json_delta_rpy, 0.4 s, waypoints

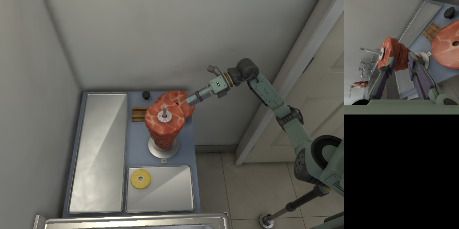R 722 44 226, 44 79 -42, 19 -54 -82, 33. Base. Camera 388 591 1089, 33 -43 -84, -75 -66 4

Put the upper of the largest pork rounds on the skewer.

{"arm": {"position": {"x": -17.7, "y": -34.9, "z": -100.8}, "rotation": {"roll": 10.0, "pitch": 8.2, "yaw": -20.3}}, "base": {"forward": -0.1, "left": -0.2, "turn_left": 0.0}}
